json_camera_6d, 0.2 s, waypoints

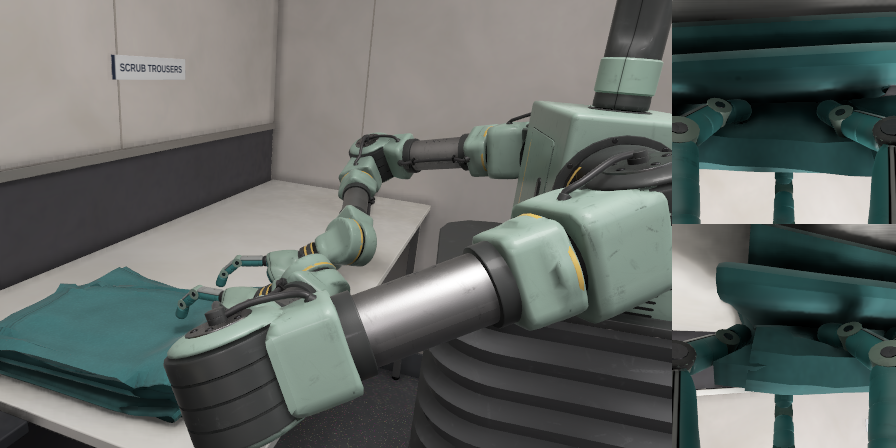R -182 137 892, -87 45 20, -30 -16 -94, 64, tips 0 -40 146, 36 20 147, -34 19 146. L -218 174 766, -80 37 47, -13 66 -74, 64, tips 0 40 146, 35 -20 146, -34 -20 146. Base. Camera 1299, 8 -95 -31
{"right": {"position": [-0.182, 0.137, 0.892], "rotation": [0.389, 0.881, -0.270, -0.297, -0.157, -0.942], "gripper": 0.064, "thumb": [0.000, -0.040, 0.146], "index": [0.036, 0.020, 0.147], "middle": [-0.034, 0.019, 0.146]}, "left": {"position": [-0.218, 0.174, 0.766], "rotation": [0.583, 0.650, 0.487, -0.126, 0.664, -0.737], "gripper": 0.064, "thumb": [0.000, 0.040, 0.146], "index": [0.035, -0.020, 0.146], "middle": [-0.034, -0.020, 0.146]}, "base": [0.000, 0.000, 0.000]}

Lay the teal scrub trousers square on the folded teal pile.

{"right": {"position": [-0.179, 0.138, 0.892], "rotation": [0.394, 0.878, -0.272, -0.298, -0.158, -0.941], "gripper": 0.064, "thumb": [0.000, -0.040, 0.146], "index": [0.035, 0.020, 0.147], "middle": [-0.035, 0.020, 0.146]}, "left": {"position": [-0.213, 0.176, 0.763], "rotation": [0.584, 0.650, 0.487, -0.119, 0.662, -0.740], "gripper": 0.064, "thumb": [0.000, 0.040, 0.147], "index": [0.035, -0.020, 0.146], "middle": [-0.035, -0.020, 0.146]}, "base": [0.000, 0.000, 0.000]}
